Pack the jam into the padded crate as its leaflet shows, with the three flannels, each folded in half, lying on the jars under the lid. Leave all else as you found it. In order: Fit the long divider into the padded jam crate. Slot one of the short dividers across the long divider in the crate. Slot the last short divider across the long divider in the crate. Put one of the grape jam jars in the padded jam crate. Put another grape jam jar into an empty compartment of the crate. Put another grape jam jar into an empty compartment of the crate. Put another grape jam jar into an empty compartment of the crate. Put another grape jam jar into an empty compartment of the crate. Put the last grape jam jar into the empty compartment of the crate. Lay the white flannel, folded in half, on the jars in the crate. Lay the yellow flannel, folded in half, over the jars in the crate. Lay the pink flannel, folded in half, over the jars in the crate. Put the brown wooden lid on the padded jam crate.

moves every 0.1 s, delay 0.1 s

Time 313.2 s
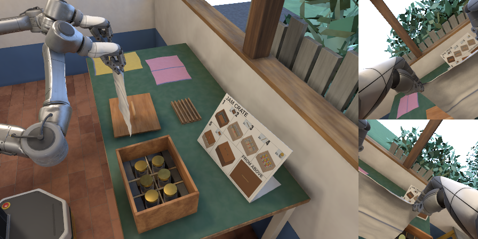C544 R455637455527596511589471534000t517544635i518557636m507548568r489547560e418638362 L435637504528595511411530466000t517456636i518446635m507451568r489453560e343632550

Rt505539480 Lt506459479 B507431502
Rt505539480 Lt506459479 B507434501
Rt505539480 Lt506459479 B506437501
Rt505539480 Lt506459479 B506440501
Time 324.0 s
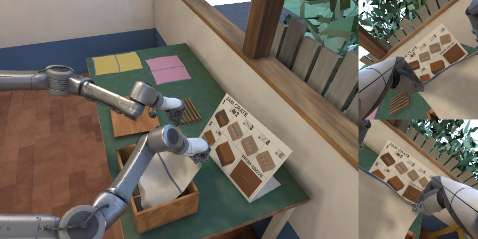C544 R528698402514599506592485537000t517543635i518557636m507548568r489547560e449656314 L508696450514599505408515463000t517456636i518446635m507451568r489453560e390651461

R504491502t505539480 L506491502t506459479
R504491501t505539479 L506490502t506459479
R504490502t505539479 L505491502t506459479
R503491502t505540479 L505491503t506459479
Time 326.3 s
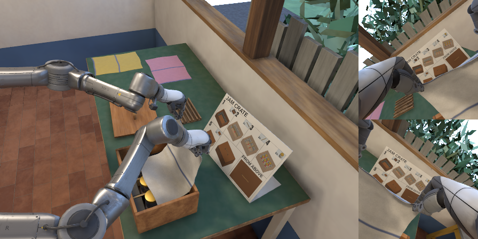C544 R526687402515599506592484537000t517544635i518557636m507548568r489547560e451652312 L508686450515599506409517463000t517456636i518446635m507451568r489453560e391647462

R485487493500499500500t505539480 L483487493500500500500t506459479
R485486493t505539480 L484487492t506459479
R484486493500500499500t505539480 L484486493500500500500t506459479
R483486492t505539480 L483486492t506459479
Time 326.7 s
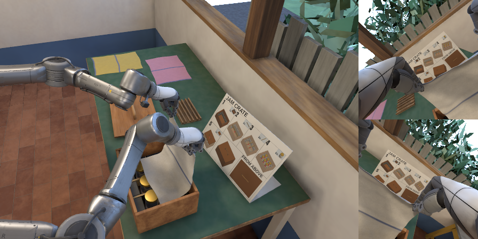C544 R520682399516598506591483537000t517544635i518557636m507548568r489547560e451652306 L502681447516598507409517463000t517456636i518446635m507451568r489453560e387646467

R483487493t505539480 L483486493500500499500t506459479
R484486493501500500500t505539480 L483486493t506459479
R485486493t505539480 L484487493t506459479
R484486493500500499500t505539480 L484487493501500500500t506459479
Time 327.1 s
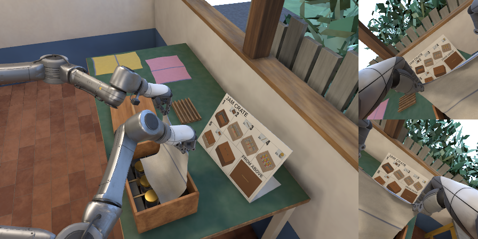C544 R514676396518598508591481536000t517544635i518557636m507548568r489547560e451652301 L495675445518598507409519463000t517456636i518446635m507451568r489453560e384646471

R484486493t505539480 L484487492t506459479
R485485493t505539480e502494493 L484486493500500500500t506459479e496494506
R485485493500500499500t505539480 L484484493500500499500t506459479e496493506
R485484494t505539480 L485484493501500499500t506459479
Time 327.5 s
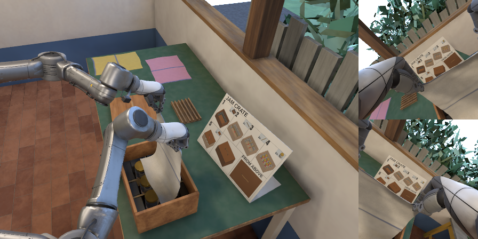C544 R508671393519598508591480536000t517544635i518557636m507548568r489547560e452651297 L489670442519598508409520463000t517456636i518446635m507451568r489453560e381644474

R486483494501500498500t505539480 L485484494501500498500t506459479
R487483495501500498500t505539480 L486483494t506459479
R487484495501500498500t505539480 L486483494501500498500t506459479
R487483494501500498500t505539480 L487482494501500498500t506459479
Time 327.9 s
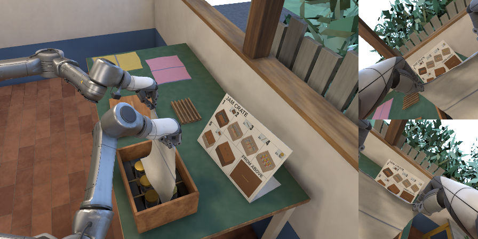C544 R502664391522597509590476536000t517544635i518557636m507548568r489547560e452649294 L483663439522597509410523463000t517456636i518446635m507451568r489453560e379643477

R487483494501500498500t505539480 L487483494501500498500t506459479
R486483494500500498500t505539480 L486483494501500498500t506459479
R486483495500500498500t505539480 L486483494501500498500t506459479
R485484494501500498500t505539480 L485483494501500498500t506459479
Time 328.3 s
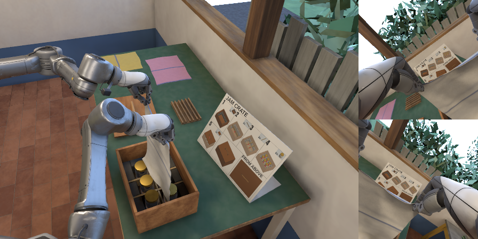C544 R497657389525596510589473536000t517544635i518557636m507548568r489547560e452648292 L478656437525596510411527464000t517456636i518446635m507451568r489453560e378641479

R484486493t505539480 L484486494t506459479e498492504
R483490492500500499500t505539480e501496495 L483489493501500499500t506459479
R482492492t505539480e501496495 L481492491t506459479
R480495492t505539480 L480495491t506459479
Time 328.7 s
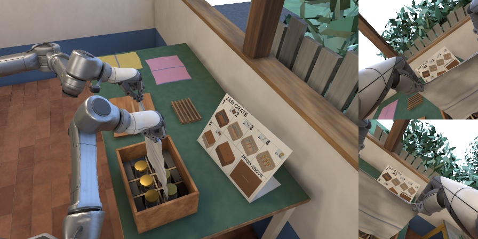C544 R491652386528595511589470535000t517544635i518557636m507548568r489547560e453647290 L471651435528595511412530464000t517456636i518446635m507451568r489453560e376638481

R480497492t505539480 L480497492t506459479
R480498492t505539480 L480497492t506459479
R482498493t505539480 L482498492t506459479
R485497494t505539480 L485498493t506459479
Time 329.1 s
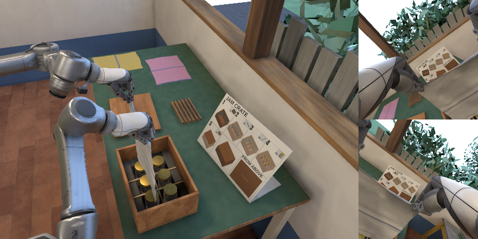C544 R483651383528595511589470535000t517544635i518557636m507548568r489547560e452647288 L463650432528595511412530464000t517456636i518446635m507451568r489453560e374639483

R490498495t505539480 L490499496t506459479
Rt505539480 L495499498t506459479
Rt505539480 Lt506459479
Rt505539480 Lt506459479
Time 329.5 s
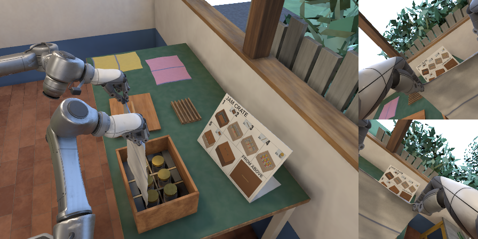C544 R480651382527596511589470535000t517544635i518557636m507548568r489547560e452648287 L460649430528595511412530464000t517456636i518446635m507451568r489453560e373639483

Rt505539480 Lt506459479
Rt505539480 Lt506459479
Rt505539480 Lt506459479
Rt505539480 Lt506459479
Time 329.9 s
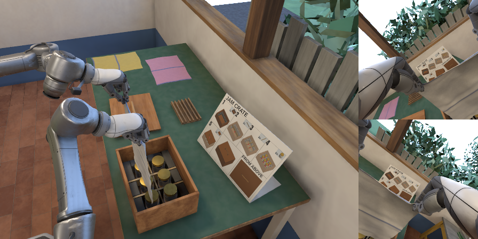C544 R480651382527596511589471535000t517544635i518557636m507548568r489547560e452648287 L460649430528595511412530464000t517456636i518446635m507451568r489453560e374639483

Rt505539480 Lt506459479
Rt505539480 Lt506459479
Rt505539480 Lt506459479
Rt505539480 Lt506459479
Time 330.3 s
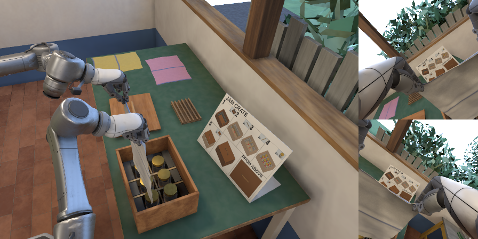C544 R480651382527596511589471535000t517544635i518557636m507548568r489547560e452648287 L460649430528595511412530464000t517456636i518446635m507451568r489453560e374639483

Rt505539480 Lt506459479
Rt505539480 Lt506459479
Rt505539480 Lt506459479
Rt505539480 Lt506459479
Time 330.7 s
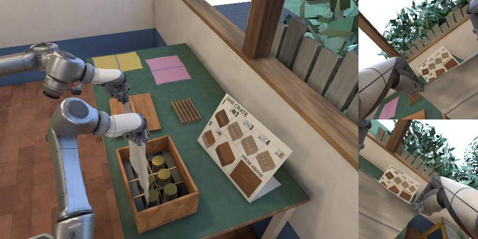C544 R480651382527596511589471535000t517544635i518557636m507548568r489547560e452648287 L460649430528595511412530464000t517456636i518446635m507451568r489453560e374639483

Rt505539480 Lt506459479
Rt505539480 Lt506459479
Rt505539480 Lt506459479
Rt505539480 Lt506459479
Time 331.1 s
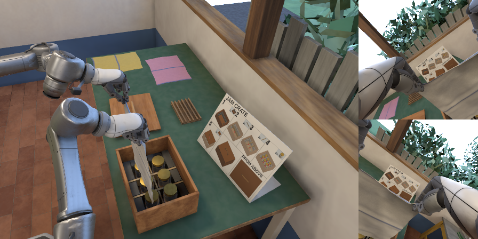C544 R480651382527596511589471535000t517544635i518557636m507548568r489547560e452648287 L460649430528595511412530464000t517456636i518446635m507451568r489453560e374639483

Rt505539480 Lt506459479
Rt505539480 Lt506459479
Rt505539480 Lt506459479
Rt505539480 Lt506459479
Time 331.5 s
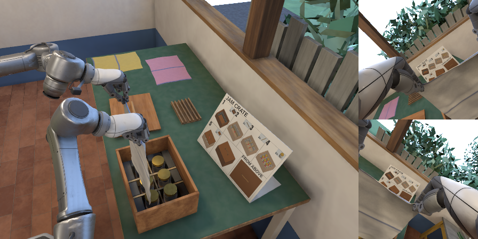C544 R480651382527596511589471535000t517544635i518557636m507548568r489547560e452648287 L460649430528595511412530464000t517456636i518446635m507451568r489453560e374639483

Rt505539480 Lt506459479
Rt505539480 Lt506459479
Rt505539480 Lt506459479
Rt505539480 Lt506459479
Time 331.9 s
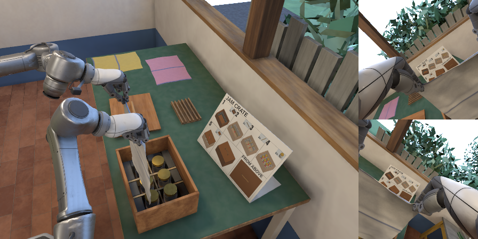C544 R480651382527596511589471535000t517544635i518557636m507548568r489547560e452648287 L460649430528595511412530464000t517456636i518446635m507451568r489453560e374639483

Rt505539480 Lt506459479
Rt505539480 Lt506459479
Rt505539480 Lt506459479
R499501500t505539480 L499501500t506459479
R499506500t505539480 L498506499t506459479
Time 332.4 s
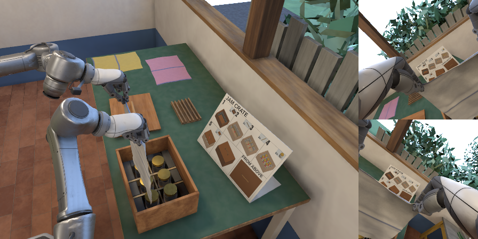C544 R480651382527596511589471535000t517544635i518557636m507548568r489547560e452648287 L460649430528595511412530464000t517456636i518446635m507451568r489453560e374639483

R498511500t505539480 L498511499t506459479
R498513499t505539480 L499513499t506459479
R500513500t505539480 L501513500t506459479
R504511501t505539480 L504511502t506459479
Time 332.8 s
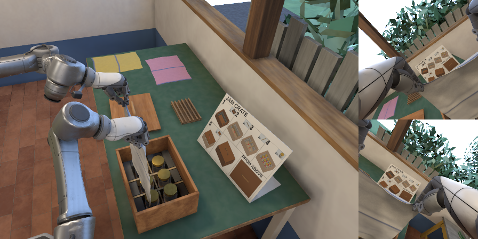C544 R479655382527596511589471535000t517544635i518557636m507548568r489547560e451650286 L460654430528595511412530464000t517456636i518446635m507451568r489453560e373642483

R507509503t505539480 L507509503t506459479
R509507504t505539480 L509507504t506459479e501500499
R510507504t505539480 L509507504t506459479
R509507504t505539480 L509506504500500500500t506459479
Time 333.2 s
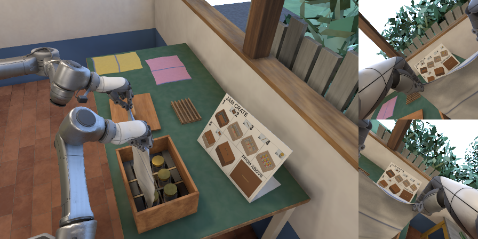C544 R483659383527596511589471536000t517544635i518557636m507548568r489547560e450652286 L463658431527596511411530464000t517456636i518446635m507451568r489453560e372644482

R508508503500500500500t505539480e500500501 L508508504t506459479
R508508503500499501500t505539480 L508508504499500501500t506459479
R509508503t505539480 L508508504t506459479
R508508504500500501500t505539480 L509508503t506459479
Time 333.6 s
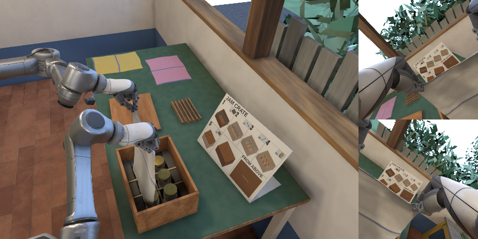C544 R487663385526596510589472536000t517544635i518557636m507548568r489547560e450653287 L467662433526596511411528464000t517456636i518446635m507451568r489453560e373645482

R508509504t505539480 L509509504500500501500t506459479
R508508504500500501500t505539480 L508508504t506459479
R509508503t505539480 L508508503t506459479
R508508503t505539480 L508509503499500500500t506459479
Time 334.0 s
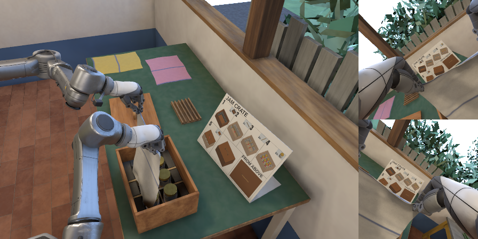C544 R491667387525596510589473536000t517544635i518557636m507548568r489547560e450654288 L472666435525596510411527464000t517456636i518446635m507451568r489453560e374646481

R508509503500500501500t505539480 L508509503499500501500t506459479
R508508503t505539480 L508508504t506459479
R508508504t505539480 L508508504t506459479
R508509503499500500500t505539480 L508509504500500501500t506459479
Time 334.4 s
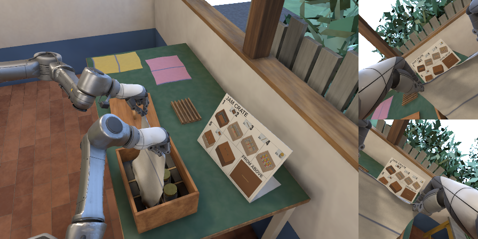C544 R495671388523597510590475536000t517544635i518557636m507548568r489547560e450655289 L476670436523597510410525464000t517456636i518446635m507451568r489453560e375648479

R508509504499500501500t505539480 L508509503t506459479
R508508503t505539480 L508508503499500501500t506459479
R508508503500500501500t505539480 L508508504t506459479
R508508503t505539480 L508508504t506459479
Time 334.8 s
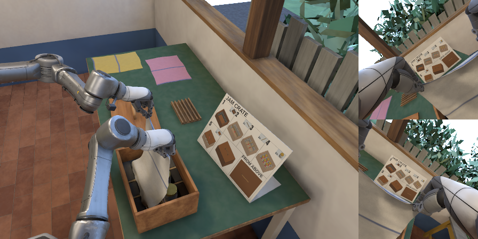C544 R499675390522597509590477536000t517544635i518557636m507548568r489547560e449656291 L480674438522597509410523464000t517456636i518446635m507451568r489453560e376649478

R508508504t505539480 L508508503500500500500t506459479
R508508504500500501500t505539480 L508508503500500501500t506459479e505499496
R508508503t505539480 L508508503t506459479
R509508503t505539480 L508508504499500501500t506459479
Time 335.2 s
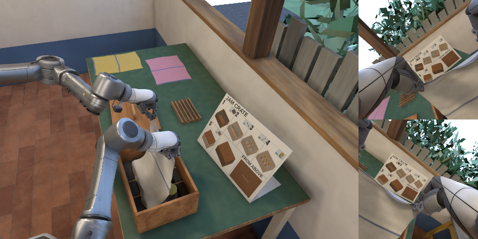C544 R503679392520598508591478536000t517544635i518557636m507548568r489547560e449657293 L484678440521597509410522464000t517456636i518446635m507451568r489453560e377650476

R509509503499500500500t505539480e501498507 L508509504t506459479
R508508503499500501500t505539480 L508508504t506459479
R508508503t505539480 L508509503500500501500t506459479
R508509504500500501500t505539480 L508508503t506459479
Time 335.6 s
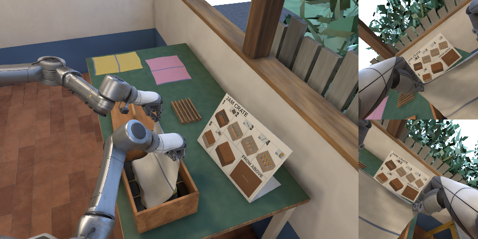C544 R507683393519598507591480537000t517544635i518557636m507548568r489547560e450656295 L488682441519598508409521463000t517456636i518446635m507451568r489453560e379650475

R508509504t505539480 L508508503t506459479
R508508503500500501500t505539480 L508508504500500500500t506459479
R508508503t505539480 L508508504499500501500t506459479
R508508503t505539480 L508508503t506459479
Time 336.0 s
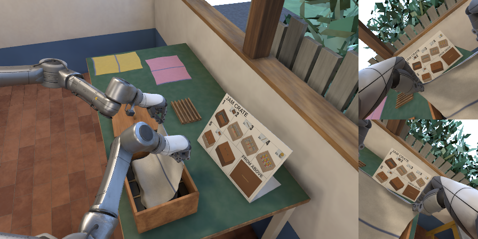C544 R511688395517598507591481537000t517544635i518557636m507548568r489547560e449657298 L492686443518598507409519463000t517456636i518446635m507451568r489453560e380651472

R508508504500500500500t505539480 L508508503500500501500t506459479
R508508503499500501500t505539480 L508508504500500501500t506459479
R508508503t505539480 L508508504t506459479
R508508504500500501500t505539480 L508508503t506459479
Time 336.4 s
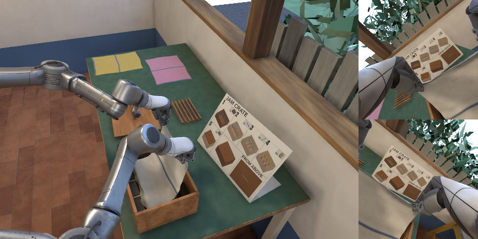C544 R515692396516599506591483537000t517544635i518557636m507548568r489547560e449658301 L496690445516599507409517463000t517456636i518446635m507451568r489453560e383652470

R508508504t505539480 L508508504500500501500t506459479
R508508503t505539480 L508508503499500501500t506459479
R507508502500500500500t505539480 L507508503t506459479
R505506502500500501500t505539480 L505506502500500500500t506459479
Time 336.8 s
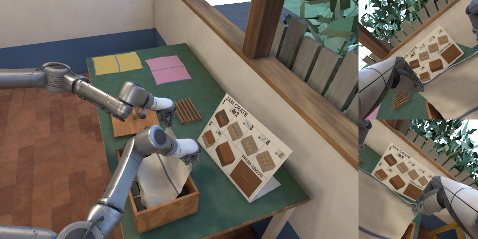C544 R519696398515599506592484537000t517544635i518557636m507548568r489547560e449658305 L500694446514599506408515463000t517456636i518446635m507451568r489453560e385653467

R503503501t505539480 L503503502t506459479
Rt505539480 L501500500500500500500t506459479
Rt505539480 Lt506459479
Rt505539480 Lt506459479
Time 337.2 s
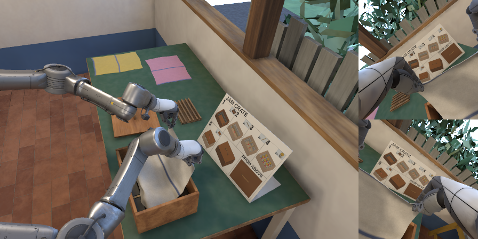C544 R521698399513599506592485537000t517544635i518557636m507548568r489547560e449658307 L502696447514599506408515463000t517456636i518446635m507451568r489453560e386653465

Rt505539480 Lt506459479
R499499500t505539480 Lt506459479
Rt505539480 Lt506459479
Rt505539480 Lt506459479
Rt505539480 Lt506459479
Rt505539480 Lt506459479
Rt505539480 Lt506459479
Rt505539480 Lt506459479
R499498499t505539480 L498498500t506459479
R497494498t505539480 L497494499t506459479
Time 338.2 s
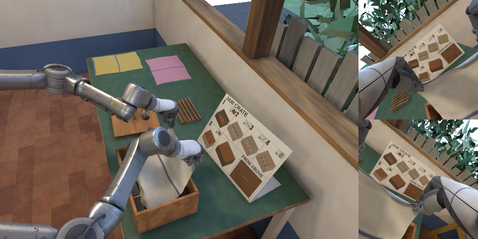C544 R521698399514599506592485537000t517544635i518557636m507548568r489547560e449658307 L502696447514599506408515463000t517456636i518446635m507451568r489453560e386653465

R495489498500500499500t505539480 L495490498t506459479e501494502
R494487497t505539480 L494487497500500499500t506459479e501493503
R493487497500500499500t505539480 L494487497t506459479
R493488497t505539480 L494487498501500499500t506459479
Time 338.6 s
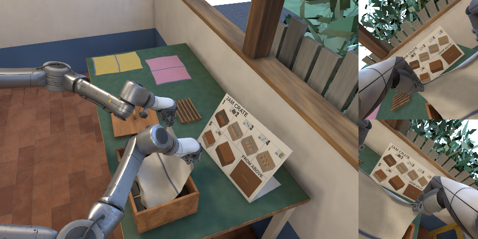C544 R520694398515599506592484537000t517544635i518557636m507548568r489547560e449657305 L500693446515599506408516463000t517456636i518446635m507451568r489453560e386651467

R494488498500500499500t505539480 L495488498t506459479
R495487498t505539480e503493498 L495488498t506459479
R494487498t505539480 L495487498500500500500t506459479
R494487497t505539480 L494487498500500499500t506459479
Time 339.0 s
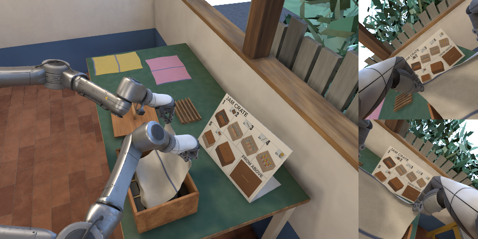C544 R518689397516598506591483537000t517544635i518557636m507548568r489547560e450656303 L498688446516599507409517463000t517456636i518446635m507451568r489453560e385650469

R494487497501500499500t505539480 L494487498t506459479
R494487498t505539480 L494488498t506459479
R494488497t505539480 L495487497t506459479
R494488497500500499500t505539480 L495487497501500499500t506459479
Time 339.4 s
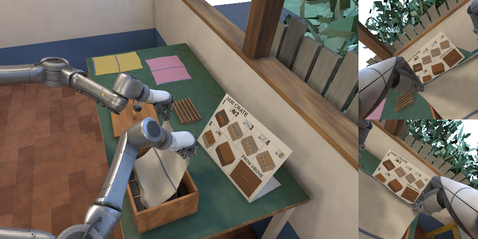C544 R515684397517598507591481536000t517544635i518557636m507548568r489547560e450654301 L497683445517598507409518463000t517456636i518446635m507451568r489453560e384648470

R494488497t505539480 L495487498t506459479
R494489498t505539480 L494489498t506459479
R495490499t505539480 L495491498t506459479
R497494499t505539480 L497495499t506459479
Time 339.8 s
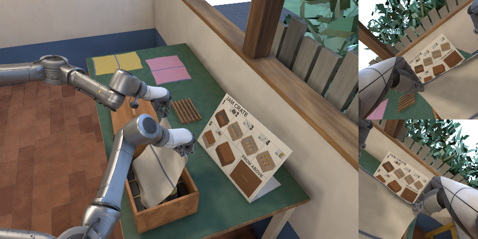C544 R513680396518598507591481536000t517544635i518557636m507548568r489547560e451653300 L495678444518598507409520463000t517456636i518446635m507451568r489453560e383647472

R498497499t505539480 Lt506459479
R499499499t505539480 Lt506459479
Rt505539480 Lt506459479
Rt505539480 Lt506459479
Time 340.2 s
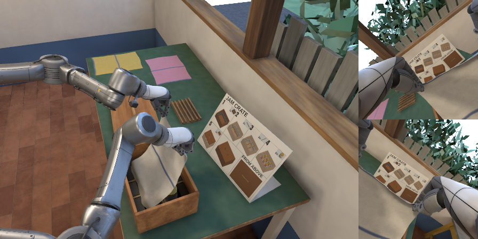C544 R513679396518598507591481536000t517544635i518557636m507548568r489547560e451653300 L495678444518598507409519463000t517456636i518446635m507451568r489453560e383646472

Rt505539480 L498498499500500499500t506459479
Rt505539480 Lt506459479
Rt505539480 Lt506459479
Rt505539480 Lt506459479
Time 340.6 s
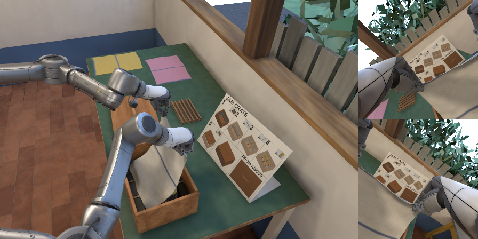C544 R513679396518598507591481536000t517544635i518557636m507548568r489547560e451653300 L495677444519598507409520463000t517456636i518446635m507451568r489453560e383647472

Rt505539480 Lt506459479
Rt505539480 Lt506459479
Rt505539480 Lt506459479
Rt505539480 Lt506459479
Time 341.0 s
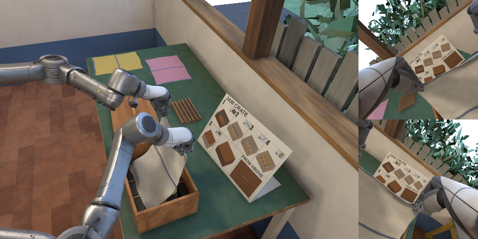C544 R513679396518598507591481536000t517544635i518557636m507548568r489547560e451653300 L495677444519598507409520463000t517456636i518446635m507451568r489453560e383647472

Rt505539480 Lt506459479
Rt505539480 L499500500t506459479
R502503500t505539480 L502503501t506459479
R505507502t505539480 L505507502t506459479
R507509503t505539480 L507510502500500501500t506459479
R508509503t505539480 L507511502t506459479e507500493
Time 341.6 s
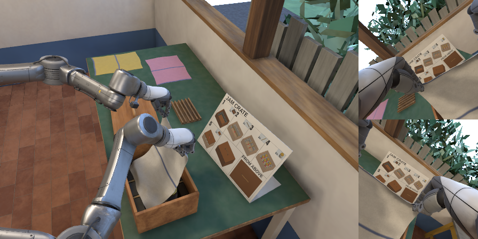C544 R514680396518598507591481536000t517544635i518557636m507548568r489547560e451653300 L496679445519598507409520464000t517456636i518446635m507451568r489453560e383647471

R508509502t505539480 L507510502t506459479
R507509502t505539480 L506509502t506459479
R506509502500500500500t505539480 L506509502500500500500t506459479
R506510502t505539480 L507510503t506459479
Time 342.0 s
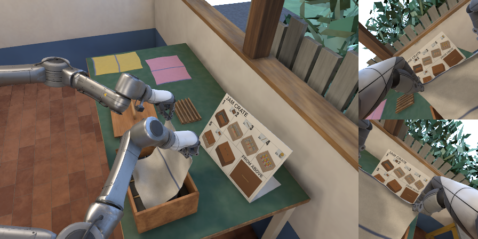C544 R518685397518598507591481536000t517544635i518557636m507548568r489547560e451654303 L499684446518598507409519464000t517456636i518446635m507451568r489453560e385648469

R507510502t505539480 L506510502t506459479
R507510502500500501500t505539480 L505511501499500500500t506459479
R505510501t505539480 L504512501499500501500t506459479
R503511501t505539480e499500507 L502512501t506459479
